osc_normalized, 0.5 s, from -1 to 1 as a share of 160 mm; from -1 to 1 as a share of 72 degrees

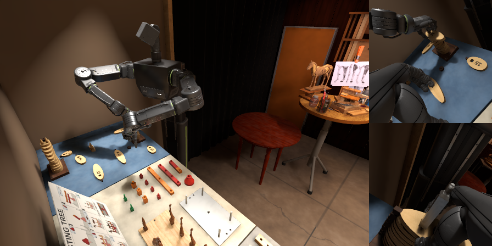R 236 -111 140, -13 -26 -96, -93 35 3, 36, tips 12 13 105, 20 61 106, 6 63 105, -9 36 47, -18 36 42. L 476 129 202, -1 0 -100, 50 87 0, 55, tips 13 -5 104, 20 -73 105, 5 -73 105, -8 -34 55, -18 -33 50. Base. Camera 1044 764 789, -75 -43 -51, -49 87 -2

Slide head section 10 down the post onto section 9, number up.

[0.000, 0.000, 0.000, 0.000, 0.000, 0.000, -0.27, 0.008, -0.045, 0.001, 0.001, 0.064, 0.001, -0.001, 0.055, 0.001, 0.001, -0.014, 0.016, -0.002, -0.006, 0.019, 0.000, 0.000, 0.000, 0.000, 0.000, 0.000, -0.39, 0.000, 0.000, 0.000, 0.000, 0.000, 0.000, 0.000, 0.000, 0.000, 0.000, 0.000, 0.000, 0.000, 0.000, 0.000, 0.000, 0.000, 0.000]
